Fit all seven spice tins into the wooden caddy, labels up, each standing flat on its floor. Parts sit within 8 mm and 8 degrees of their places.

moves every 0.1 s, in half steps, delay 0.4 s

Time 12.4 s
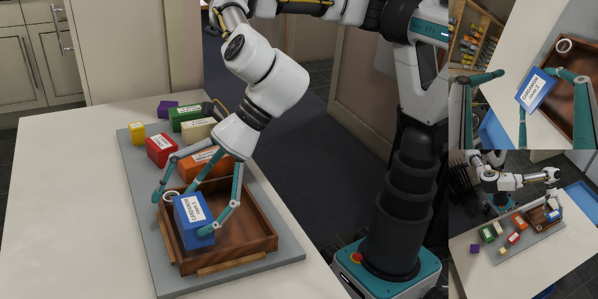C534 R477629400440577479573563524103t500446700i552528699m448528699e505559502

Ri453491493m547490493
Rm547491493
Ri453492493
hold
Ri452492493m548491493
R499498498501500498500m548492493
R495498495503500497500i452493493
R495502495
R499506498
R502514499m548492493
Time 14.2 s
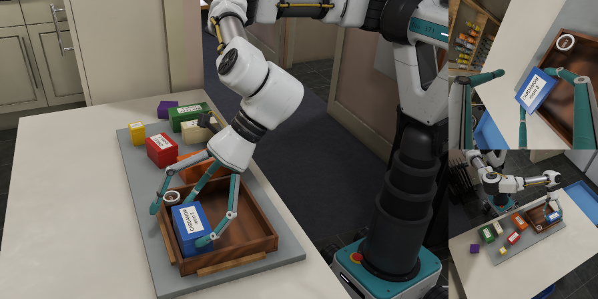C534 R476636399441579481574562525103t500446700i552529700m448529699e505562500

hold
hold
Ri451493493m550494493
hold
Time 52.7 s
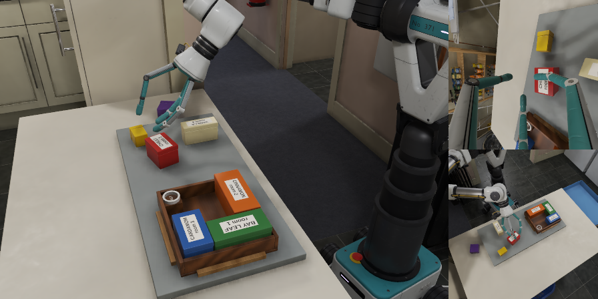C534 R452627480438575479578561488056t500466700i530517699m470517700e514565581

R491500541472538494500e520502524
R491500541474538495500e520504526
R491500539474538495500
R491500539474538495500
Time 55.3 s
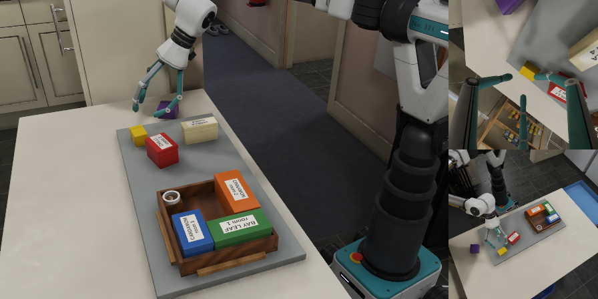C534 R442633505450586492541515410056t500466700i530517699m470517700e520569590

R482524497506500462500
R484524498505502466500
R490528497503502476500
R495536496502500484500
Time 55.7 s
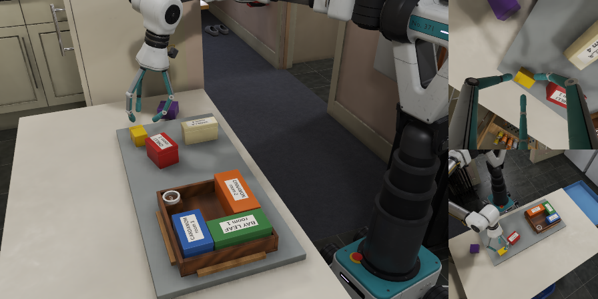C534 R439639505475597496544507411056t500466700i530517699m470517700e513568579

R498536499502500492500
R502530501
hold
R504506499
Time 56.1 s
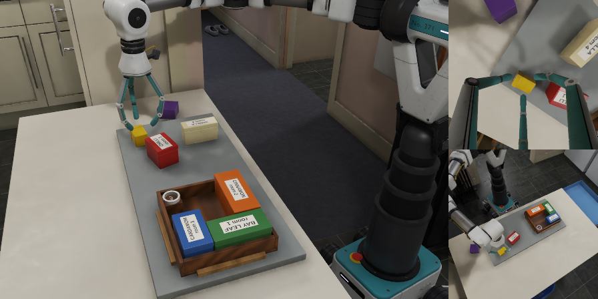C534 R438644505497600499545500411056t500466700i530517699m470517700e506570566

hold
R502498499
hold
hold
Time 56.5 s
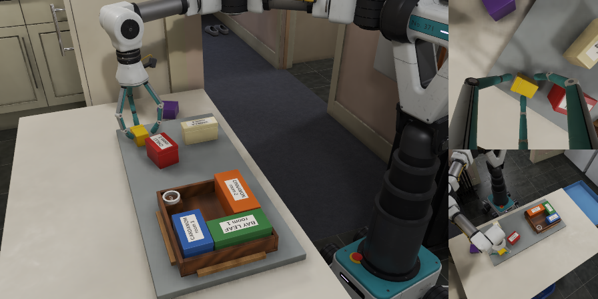C534 R437650505501600500545499411057t500466700i530517699m470518700e505572563

hold
R502480499
R502462499
R504438499
R504426501
R504426501
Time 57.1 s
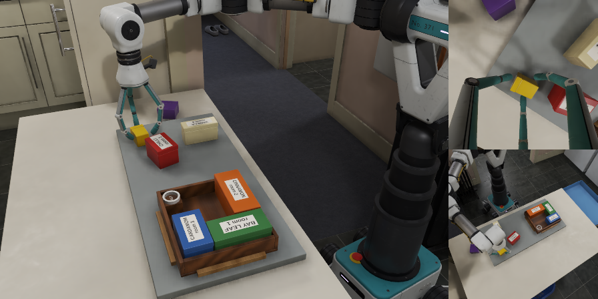C534 R437650505501600500545499411057t500466700i530517699m470518700e505572563

R502434499
R502450499
R502464499
R504478499
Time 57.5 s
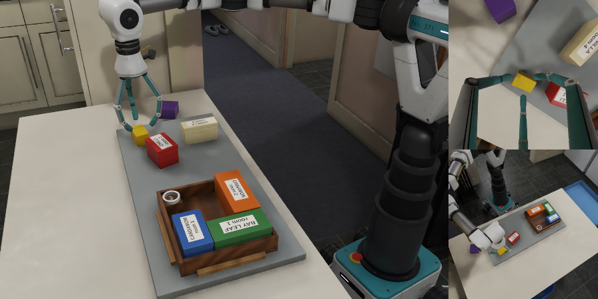C534 R437642505501600499545499411057t500466700i530517699m470518700e505569564

hold
hold
hold
hold
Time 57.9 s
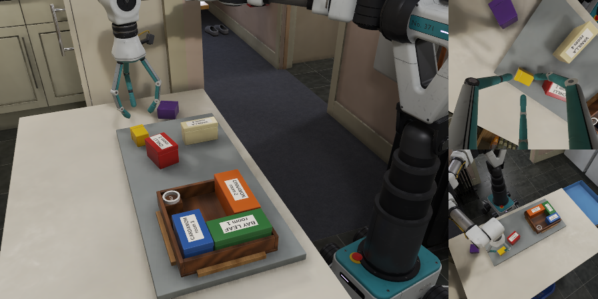C534 R437633505501600499545499411057t500466700i530517699m470518700e505566563

R501518498500498500500
R499540498
R497566497
R497576497501498502500
R497572495
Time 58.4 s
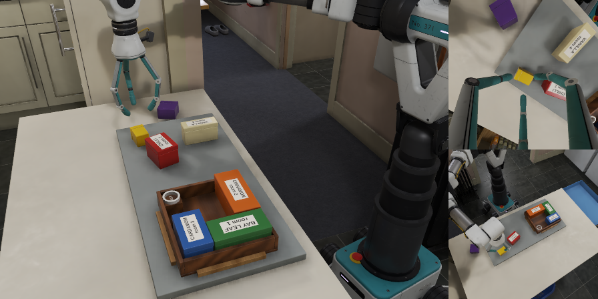C534 R437631505501600500545499411057t500466700i530517699m470518700e505565563

R501562496
R501548498499498502500
R502536501e499512498
hold
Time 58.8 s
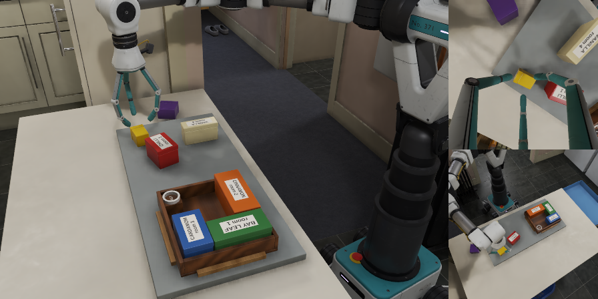C534 R436641505501600500546500411057t500466700i530517699m470518700e505569562

R502506499
hold
R504498499
hold
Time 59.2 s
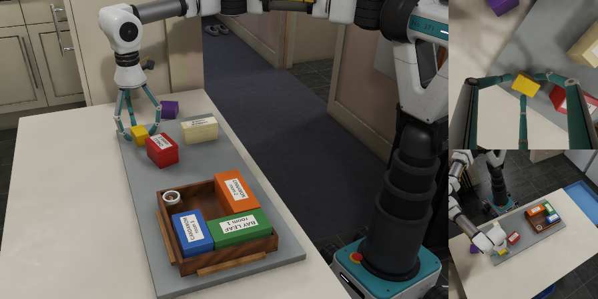C534 R436650504500600500547500412057t500466700i530517699m470518700e505573562

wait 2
Rt500503500i498499500m503498500
Rt500506500i496498500m505497500
hold
Rt500506500i496498500m505497500
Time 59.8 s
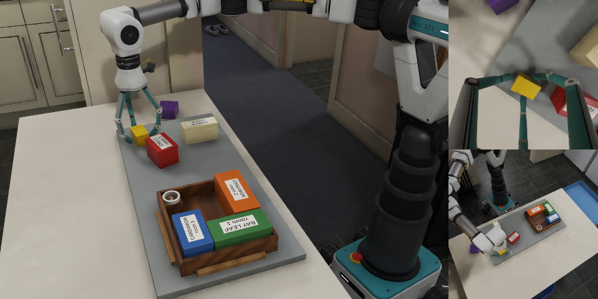C534 R436652504500600500547500412057t500466700i530517699m470518700e505573562

Rt500506500i496498500m505497500
Rt500506500i496498500m505497500
Rt500501500i500499500m501499500
Rt500504499i494496499m507497498
Rt500508497i488494497m512494496
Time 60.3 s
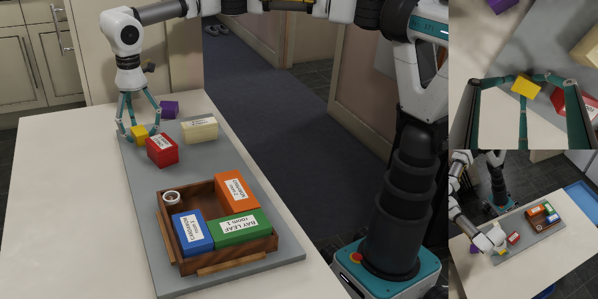C534 R436652504500600500547500412045t500472700i526515699m475515700e505573562

hold
hold
Rt500505499
Ri488495497m511496497
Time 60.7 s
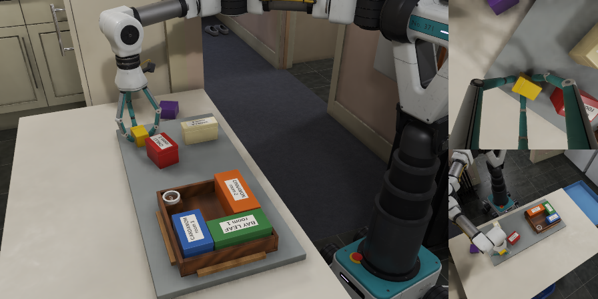C534 R436652504500600500547500412040t500475700i525514700m477513700e505573562

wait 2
R502476499
R502456499498498499500i488496497m512496497
R504446501495488503500
R505450504488476505500
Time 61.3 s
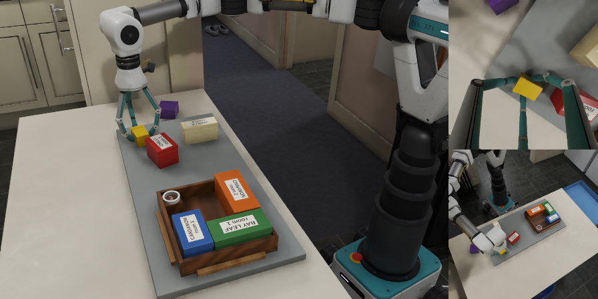C534 R436652504500600500547500412037t500478699i524513699m478512699e505573562

R505466504485468508500
R505480504483462510500
R505490504482460512500t500504499i487497496m512497497
R505494504482460514500
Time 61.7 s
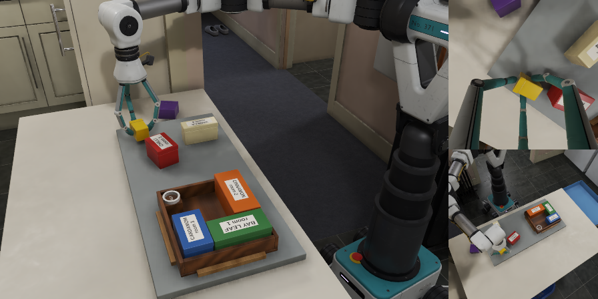C534 R436646504499600498550499414037t500478699i524513699m478512699e505571563

R507494506482460514500
R507494504481460516500i488497497
R507494504481460517500t500503499
R505494504483460518500m512498497
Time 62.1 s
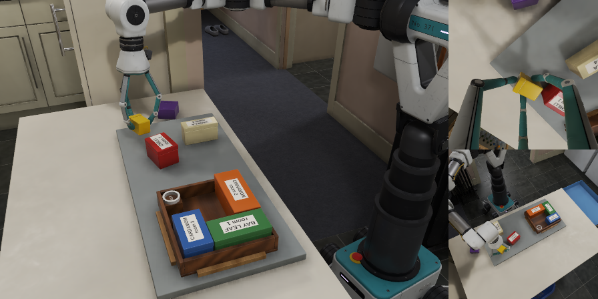C534 R436643504495599487569494428037t500478699i523514699m478512699e508571570

R505494504484460520500
R505496504484462520500
R505496504483462522500
R505496504485462523500
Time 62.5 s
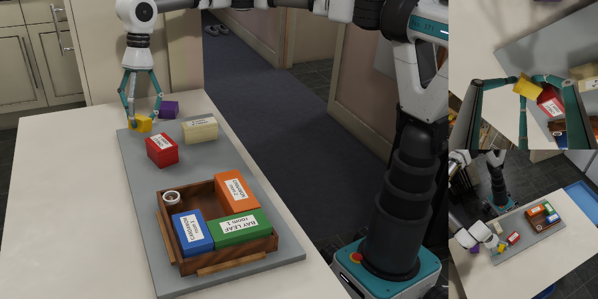C534 R436642504490596474585495447037t500478699i523514699m478512699e512574579

R505494504487464525500t500502500
R505494504487464525500
R505496504486464527500
R505496504486464527500
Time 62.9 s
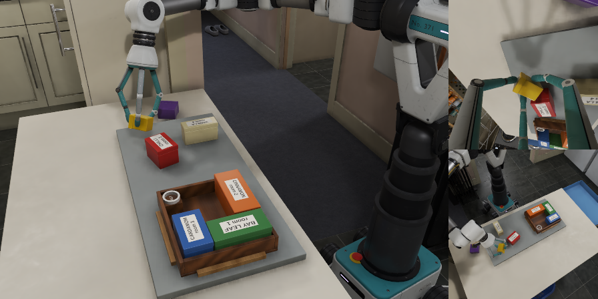C534 R436642504486592462595502469037t500478698i524514699m478513699e517576586

R505496504486466529500
R505496504488468530500
R505496504487468532500
R505496504489468532500
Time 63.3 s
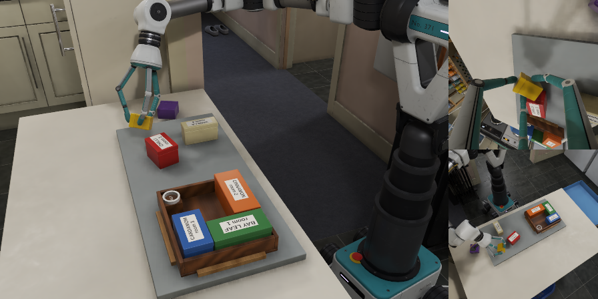C534 R436641504481586452598516490037t500478699i524514699m478513699e522578592

R505496504489468532500
R505496504489470534500
R505498504489472534500
R506498502490472537500
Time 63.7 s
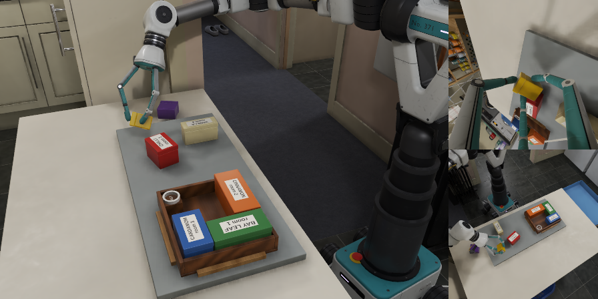C534 R436641504477578441594533508037t500478699i524514699m478513699e526579597

R506496502490474537500
R506498502491474539500
R505498504491474539500
R503496503491476539500
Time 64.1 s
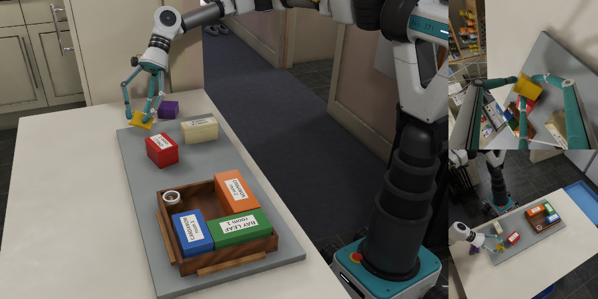C534 R437640504475570433584550520037t500478699i524514699m478513699e531580601

R504498501491478539500
R504498501491478541500
R506498502492480543500
R504498501492480543500
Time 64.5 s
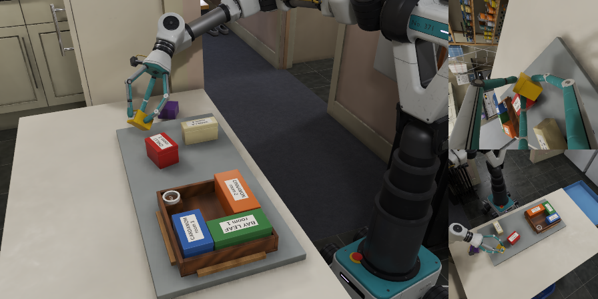C534 R437640504471560425567569529037t500478699i524514699m478513699e534581604

R504498499493482542500
R504498501493484540500
R512508503495488534500
R519516507496492528500
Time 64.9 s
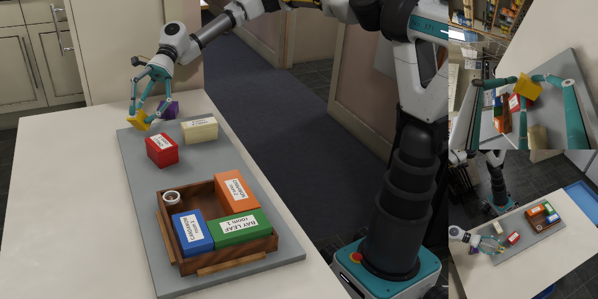C534 R437639504469547418541585533037t500478699i524514699m478513699e537582606

R523522508497496518500
R521520508t500502500m513498497
R515514504
hold
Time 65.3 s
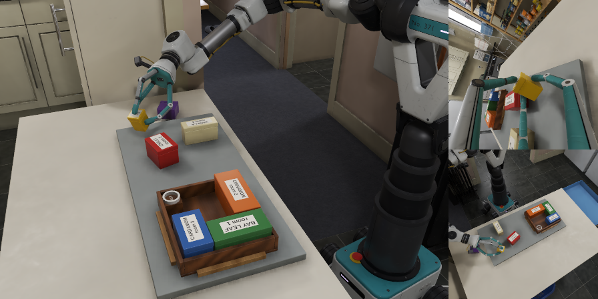C534 R438639505467537413518593532037t500478699i524514699m478513699e539583607

Rm512497497
hold
hold
R502506499502500501500
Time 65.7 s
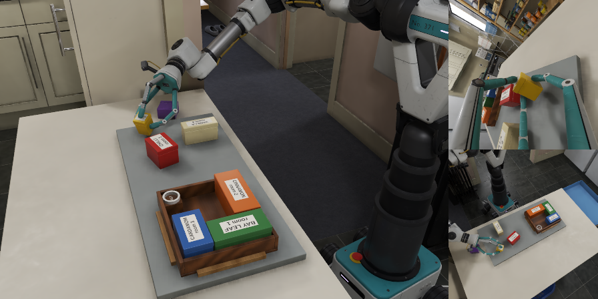C534 R440643506466534412512594531037t500478699i524514699m478513699e540583608

R501514498502498501500
R501518498
R500514500e488510490
R502508501
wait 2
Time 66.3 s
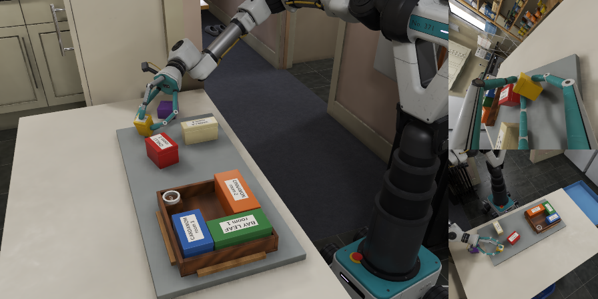C534 R440644506466534412512594532037t500478699i524514699m478513699e540584608

hold
hold
Ri490498498m509498498
Rt500501500i497499500m503499500
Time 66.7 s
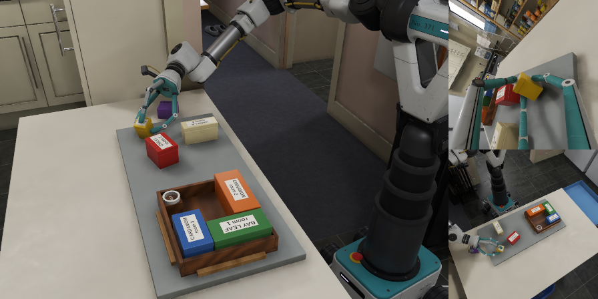C534 R440647506467534412512594532037t500478699i524514699m478513699e539584607

Rt500499500i501500500m499500500
Rt500498500i501500500m499501500
Rt500497500i501501500m499501500
Rt500497500i502501500m498501500
Rt500493500i505503500m496503500
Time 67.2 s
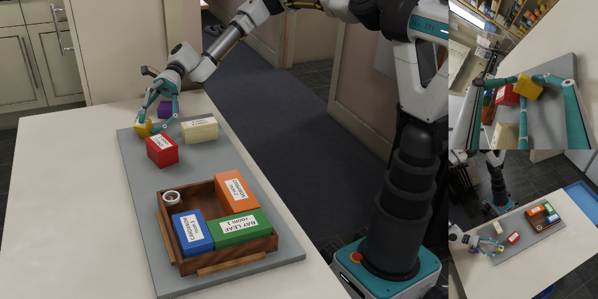C534 R440647506467534412512594532038t500478699i524514699m477514700e539584607

Rt500487500i509505500m491505500
hold
Rt500493500i504502500
Ri500499500
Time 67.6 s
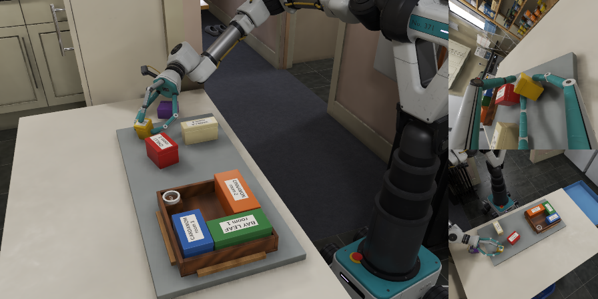C534 R440647506467534412512594532044t500475699i526515699m475515700e539584607

Ri499499500
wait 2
R502476499t500499500i500501500m499500500
R502452499
R504424499503504497500
R507412498507508491500
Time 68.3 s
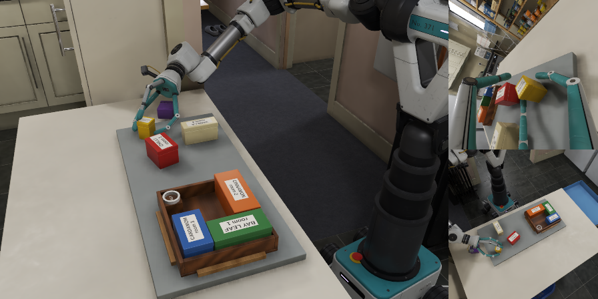C534 R440647506467534412512594532064t500462699i533519699m467519700e539584607

R512426495513514483500
R514454494517522476500
R514478494519528470500
R515486492519530470500
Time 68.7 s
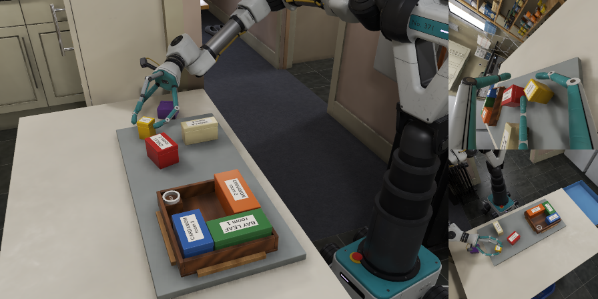C534 R440639506466536413514593533065t500461699i533520699m467519700e540581609

R513488491518532472500
R515490492518534472500
R514490494518538474500
R512490493519540476500
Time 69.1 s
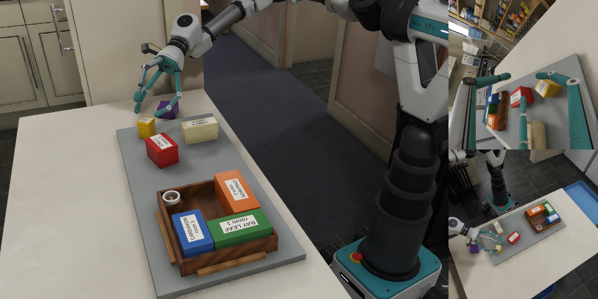C534 R442632505461549422531587539065t500461699i533520699m467519700e543575611

R512492495518540478500
R512492493518542480500
R512490493517544482500
R513488491514546485500
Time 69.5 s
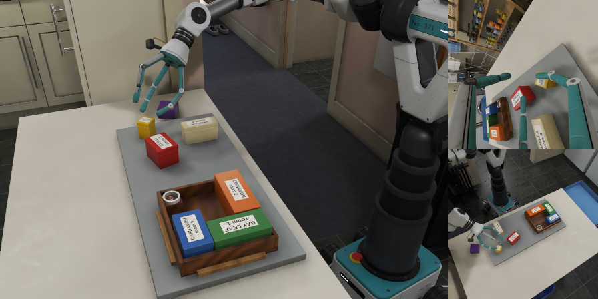C534 R444632505456563436553576538065t500461699i533520699m467519700e543574611

R513490491514546487500
R513490491515546492500
R513492491514546494500
R513492491514546495500
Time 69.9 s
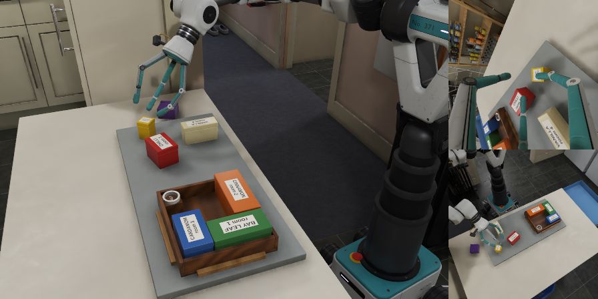C534 R445631505451573452568566532065t500461699i533520699m467519700e538576608

R513492489513548497500
R513492489512548501500e449514444
R513492489512548503500
R513492491511546505500
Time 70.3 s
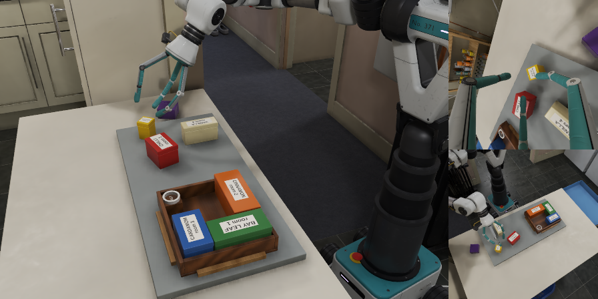C534 R446631505445579473578560517065t500461699i533520699m466519700e531579601

R515494490511544507500
R513496489510542509500
R513496491508536510500
R510496492508530510500
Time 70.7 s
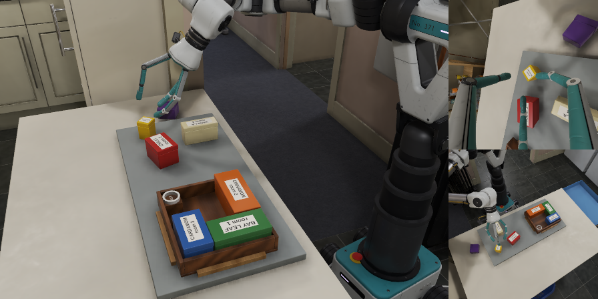C534 R448630505441580495581559498065t500461699i533520699m466519700e522582591

R507496496506522508500
R507496496505516505500
hold
R504498499
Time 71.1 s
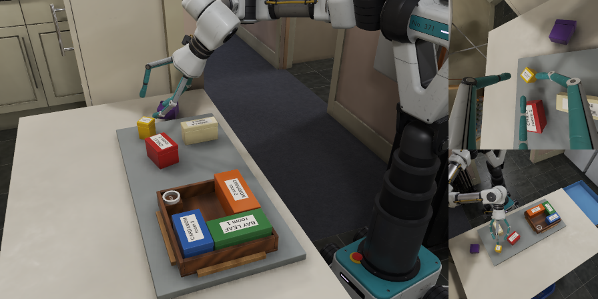C534 R450629505438577516574564480065t500461699i533520699m466519700e514585580

hold
hold
hold
R491512504t500503500i498498500m503499500
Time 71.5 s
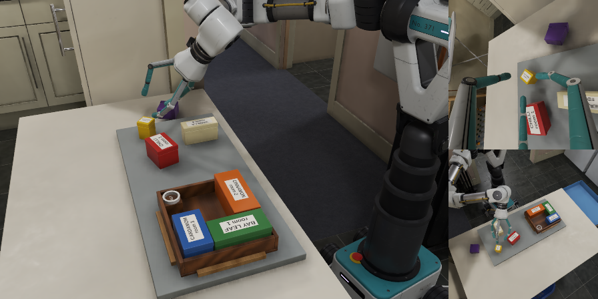C534 R450629505437574523570567475065t500461699i533520699m466519700e511586575

R479526507t500505499i494496499m506496499
R466544511499500502500t500515497i481489495m519489495
R461550514498502501500t500503499i496498499m504497499
R461550514t500497501i505503501m495503501
R465544513t500492502
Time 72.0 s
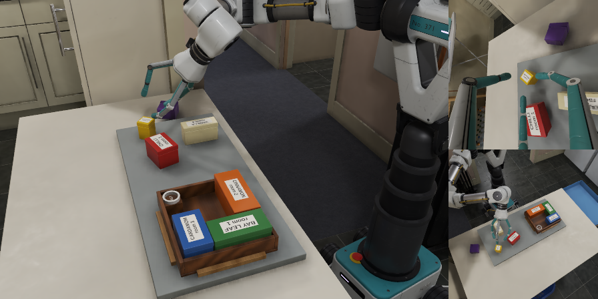C534 R449630505437574524570567475062t500463699i533519699m468519700e512587575

R475532510
R481522507
R491510504
R498504501
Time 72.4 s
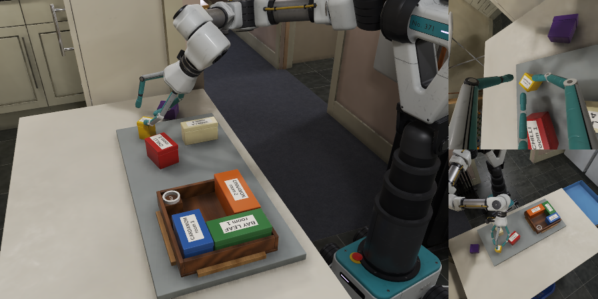C534 R442639508438574524569567473052t500467699i528516699m472516699e513589576

hold
hold
hold
Rt500505500i496498500m505498500
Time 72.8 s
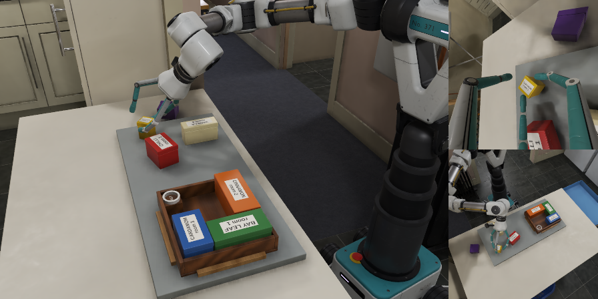C534 R439643509437574524569567473058t500465699i531518699m469518699e513591577

R505498497t500511500i491495500m509495500
R505500497t500511500i490494500m510494500
R505500497t500510500i490494500m509494500
R505500497t500500499i498499499m503499499
Rt500502498i493497497m508497497
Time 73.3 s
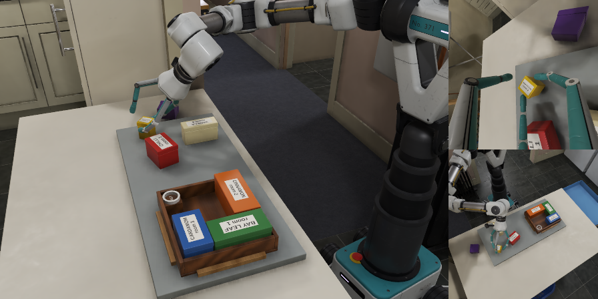C534 R439644509437574523569567473054t500467699i529517699m471517699e513591577

R507500498t500502498i491497497m509497497
Rt500506499i489495497m511495497
Ri489496498
hold
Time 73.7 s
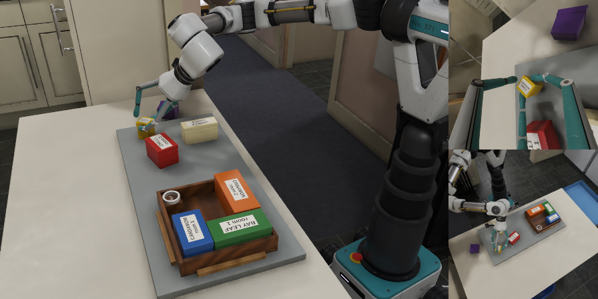C534 R439644509437574523569567473038t500477699i524512699m476512700e513591577

hold
hold
hold
R502476499
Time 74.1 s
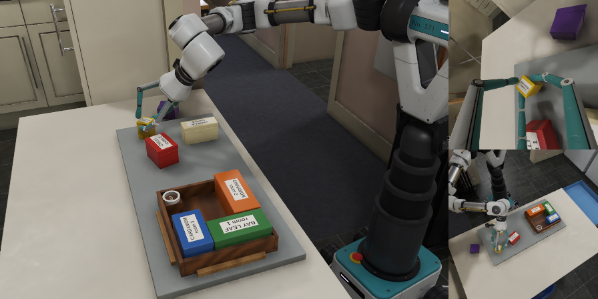C534 R440645509437574523569567473033t500482697i523510699m477509699e513591577

R502454499
R505422497500498500500
R510406488500496500500
R524412459500488500500
R541436426500478500500e483482472
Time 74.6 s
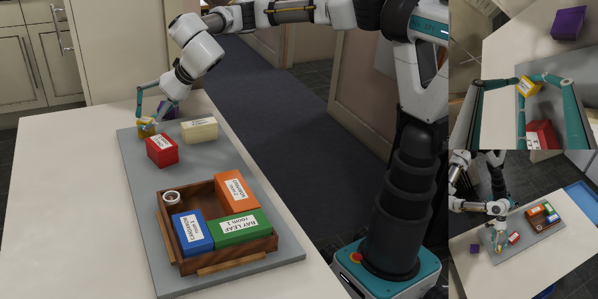C534 R439643509437574523569567473032t500482697i523510699m477509699e513591577

R554464401500468500500
R559482392502464501500
R562494388500462500500
R562498386500464500500
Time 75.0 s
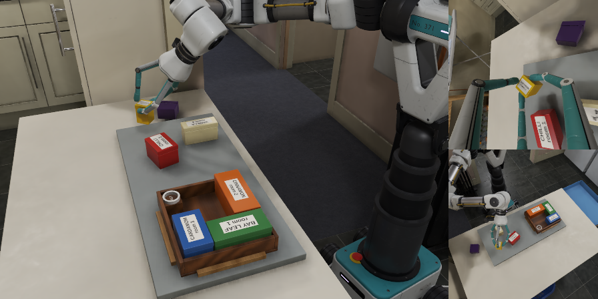C534 R442629505437575520571567476032t500482697i523510699m477509699e512587576

R562498386501464498500
R561496384501464498500
R560496386501462498500
R560496386498462499500e485504448
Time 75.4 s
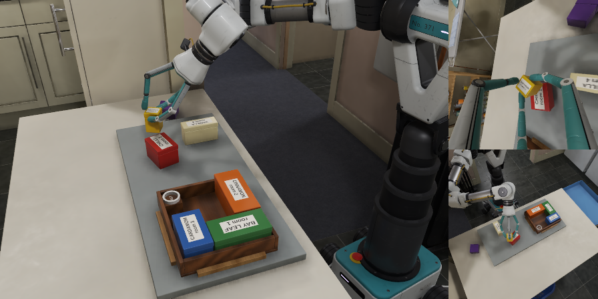C534 R451626485434574507574567492032t500482697i523510699m477509699e508587568

R559498390498464499500
R556500395500468500500
R549508404500474500500
R544514417500482500500
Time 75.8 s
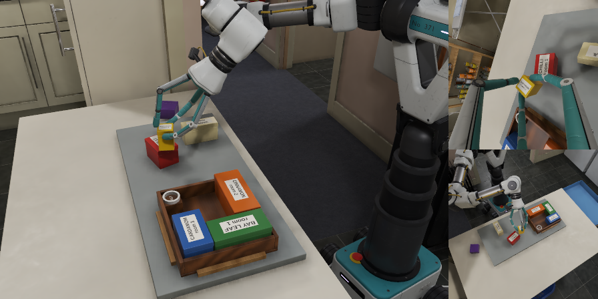C534 R460626467434575494575566507032t500482697i523510699m477509699e505589558

R538520430500488500500
R533522441
R527520454
R519516468
